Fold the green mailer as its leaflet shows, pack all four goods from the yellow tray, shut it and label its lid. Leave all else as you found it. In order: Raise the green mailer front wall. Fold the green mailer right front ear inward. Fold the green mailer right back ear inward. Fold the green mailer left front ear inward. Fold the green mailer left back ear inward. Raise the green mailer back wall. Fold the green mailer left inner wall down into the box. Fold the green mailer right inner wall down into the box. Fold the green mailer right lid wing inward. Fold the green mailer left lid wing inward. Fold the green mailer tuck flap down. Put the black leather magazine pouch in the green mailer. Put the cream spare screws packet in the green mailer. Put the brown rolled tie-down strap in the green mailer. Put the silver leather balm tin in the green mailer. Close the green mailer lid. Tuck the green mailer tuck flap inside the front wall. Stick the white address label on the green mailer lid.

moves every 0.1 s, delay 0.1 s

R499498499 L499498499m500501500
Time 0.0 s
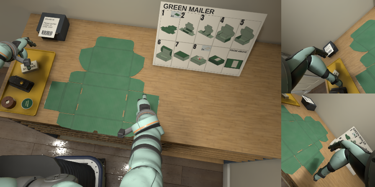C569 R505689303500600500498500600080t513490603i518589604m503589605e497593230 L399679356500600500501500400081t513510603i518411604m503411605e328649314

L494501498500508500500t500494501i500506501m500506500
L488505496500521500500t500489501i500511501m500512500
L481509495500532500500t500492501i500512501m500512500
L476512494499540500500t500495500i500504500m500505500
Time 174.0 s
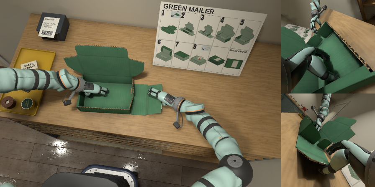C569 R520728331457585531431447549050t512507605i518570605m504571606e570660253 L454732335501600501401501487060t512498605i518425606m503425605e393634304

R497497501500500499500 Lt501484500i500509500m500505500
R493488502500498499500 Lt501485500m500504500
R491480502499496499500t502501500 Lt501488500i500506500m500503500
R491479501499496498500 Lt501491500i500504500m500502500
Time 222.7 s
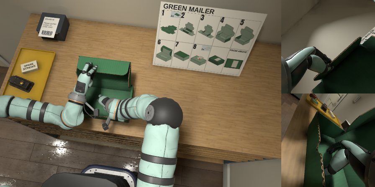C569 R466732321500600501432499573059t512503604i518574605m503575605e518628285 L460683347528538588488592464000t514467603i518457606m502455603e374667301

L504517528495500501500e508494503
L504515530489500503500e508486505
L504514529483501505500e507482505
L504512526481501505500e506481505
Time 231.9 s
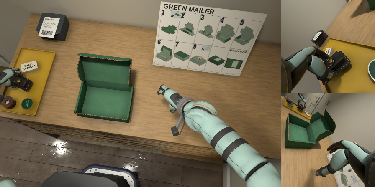C569 R527688314491599514447483583068t512499605i518580605m504579605e574618229 L368720349504600509464510407033t513484605i517439606m503438605e327637270

L551482482499497500500
L553486481500496499500e509502514
R500499499 L553488480500496499500e513502519
L552488479500496499500e515503521
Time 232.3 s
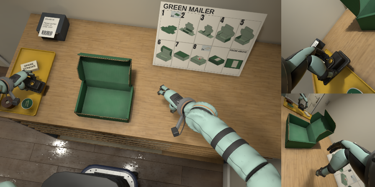C569 R528688314491599514447483583068t512499605i518580605m504579605e574618229 L391713341504600509469510405032t514483604i518439605m503438606e330638275

L552488479500496499500e520505525
L553488479500496499500e526505529
L553490479501496499500e533505532
L553492480501495500500t501477494
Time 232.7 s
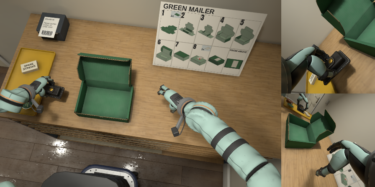C569 R528688313491599514447483583068t512499605i518580605m504579605e574618229 L418708330505599510476511403032t514483604i518439605m503438606e342640287

L554492482501495500500
L554494484501496500500
L555497486500496501500e560502528
L552498490500496501500e562500521
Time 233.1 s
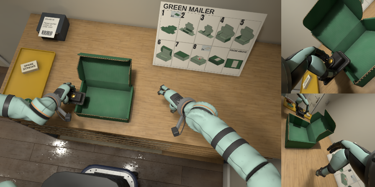C569 R528688314491599514447483583068t512499605i518580605m504579605e574618229 L439707324504599511482511402032t513484605i518439605m503438606e365642301

L545500494500497502500
L530507498
L510518500
L497527504
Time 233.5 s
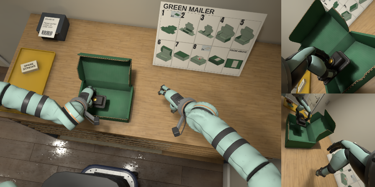C569 R528689313490598514447483583068t512499605i518580605m504579605e574618229 L456711322501599510486510402032t513484605i518439605m503439606e382645305

L494534507
L496533510
L500527514
L501519514e505512500
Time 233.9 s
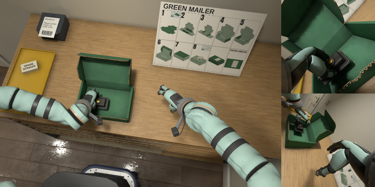C569 R528688313490599514447483583068t512499605i518580605m504579605e574618229 L455725327501599510486510402032t513484605i518439605m503439606e382656305

L500513512
L499508509
L499504506
L499502503
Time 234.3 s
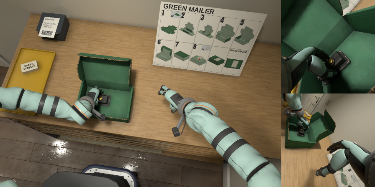C569 R528689313490598514447483583068t512499605i518580605m504579605e574618229 L456730331501599510486511402032t513484605i518439605m503439606e383658305

L499500501
L499499500501499500500
hold
hold
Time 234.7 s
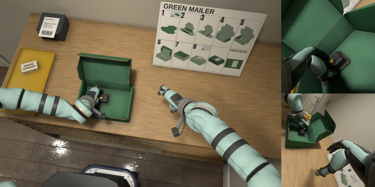C569 R528688313490598514447483583068t512499605i518580605m504579605e574618229 L456730332501599511486511402032t513484605i518439605m503439605e384659305

L499500499t500488498i499507499m501504499
Lt501500500i500500501m500501500
Lt500501500i500499500m500499500
Lt500502500i500499500m500499500
